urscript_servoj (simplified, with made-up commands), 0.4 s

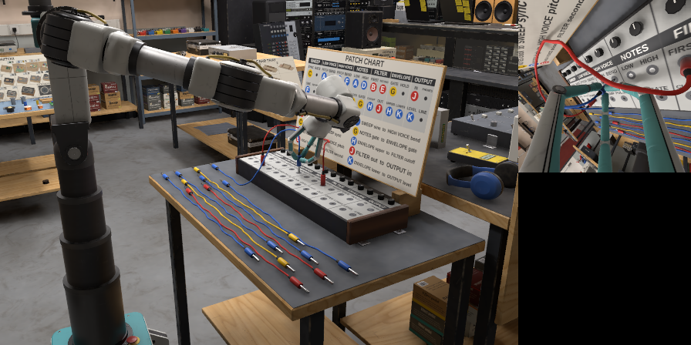R joints 73 35 -91 54 -56 65 -33, 659 -81 113, -3 61 -79, -79 -50 -36, 9, tips 0 -12 199, 6 3 198, -11 8 199. Torso joints 445. Base. Camera -19 -1448 607, 34 88 -34, 93 -37 -2
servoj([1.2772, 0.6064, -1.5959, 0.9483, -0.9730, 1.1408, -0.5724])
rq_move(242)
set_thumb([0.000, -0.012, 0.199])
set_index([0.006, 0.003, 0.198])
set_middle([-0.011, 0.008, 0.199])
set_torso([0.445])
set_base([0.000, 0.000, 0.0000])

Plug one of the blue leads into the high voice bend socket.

servoj([1.2735, 0.6052, -1.5956, 0.9469, -0.9732, 1.1378, -0.5747])
rq_move(236)
set_thumb([0.000, -0.015, 0.199])
set_index([0.008, 0.004, 0.198])
set_middle([-0.012, 0.009, 0.200])
set_base([0.000, 0.000, -0.0001])
